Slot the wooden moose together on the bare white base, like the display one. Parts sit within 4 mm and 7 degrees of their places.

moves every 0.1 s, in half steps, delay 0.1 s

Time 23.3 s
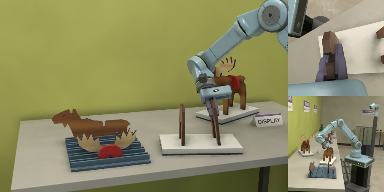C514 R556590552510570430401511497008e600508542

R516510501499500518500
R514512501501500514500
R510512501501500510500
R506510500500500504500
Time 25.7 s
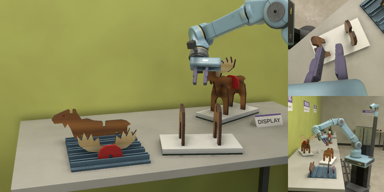C514 R540565564483571432403501524022e603506542

R419528510500536500500
R419534510500538500500
R419536512500538502500
R421536512500538502500
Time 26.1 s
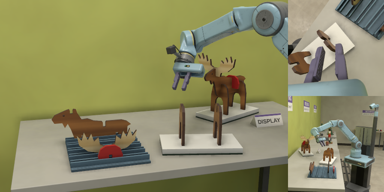C514 R523571567466570438413501549022e595511541

R419534512502538500500
R419536512502538500500
R419536512500538500500
R421536514500538500500
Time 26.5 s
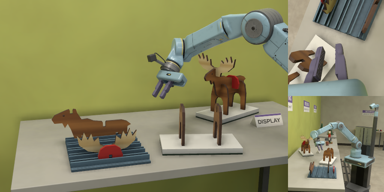C514 R504579570449571451432501573022e584518539

R421536514500538502500
R421536514500538502500
R425536514500536500500
R425540512502536500500
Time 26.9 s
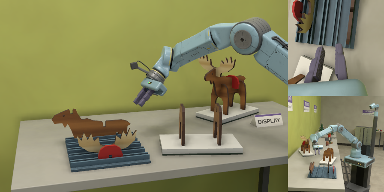C514 R489585573438570464451501587022e577523537

R431542513502534500500
R443538512502528500500
R459530509500520502500
R480518504
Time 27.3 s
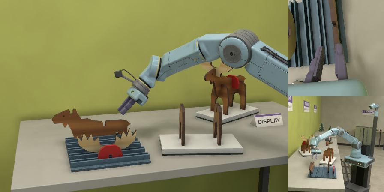C514 R475594575432570480473501596022e568534534

R494508502500504500500
hold
hold
R492516497502500500500
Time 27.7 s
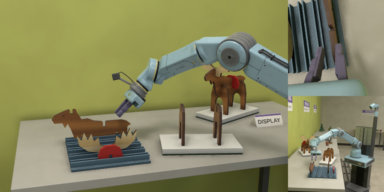C514 R474594575432570481474501597022e567534533

R483532493
R475542490
R475544488
R481536490
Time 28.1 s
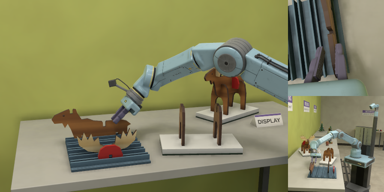C514 R470601574432571481474500597022e565539533

R487526493
R492512497
hold
hold
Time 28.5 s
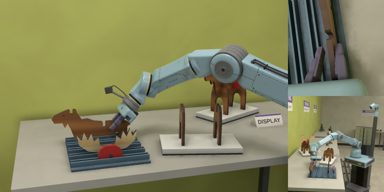C514 R467606572432571481474501597022e562543533

R502498500
hold
R500500500500500500478
hold
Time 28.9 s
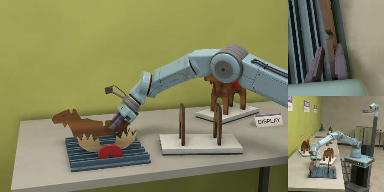C514 R468606572432571481474500597020e562543533

hold
hold
hold
hold
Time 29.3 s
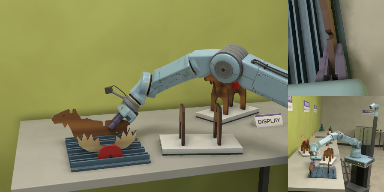C514 R468606572432571481474500597008e562543533

R500496500
R500478500
R502456500
R510436499
R520426496500502500500
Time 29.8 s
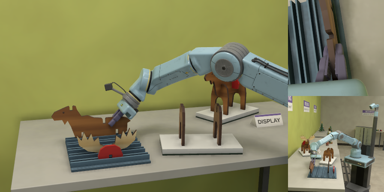C514 R468600572432571481474500597008e564539532

R535416495
R547408492500504500500
R559414491500506500500
R567424487500506500500
